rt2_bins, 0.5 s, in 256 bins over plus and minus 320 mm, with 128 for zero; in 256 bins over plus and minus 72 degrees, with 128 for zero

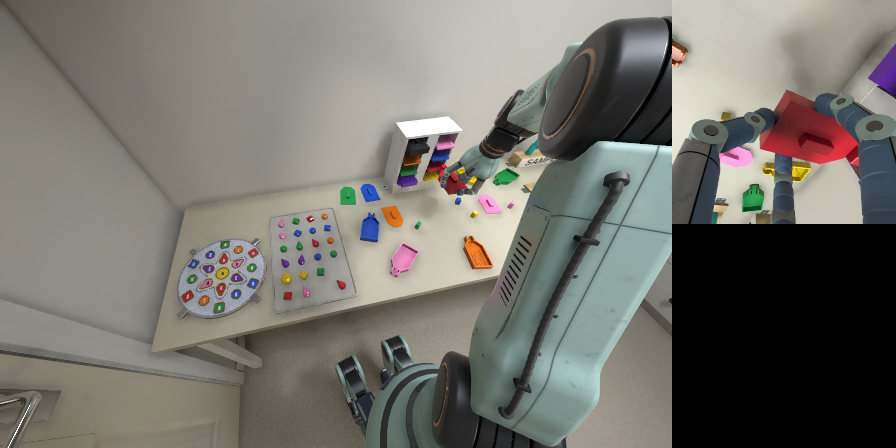R 392 -354 131, 20 -2 -98, 97 -17 20, 47, tips 0 -17 148, 34 18 151, -34 19 152. Base. Camera 49 182 612, 57 -22 -79, -37 -93 0

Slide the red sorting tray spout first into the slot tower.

0 151 124 127 128 127 128 197 128 128 128 128 128 128 128 128 128 128 128 128
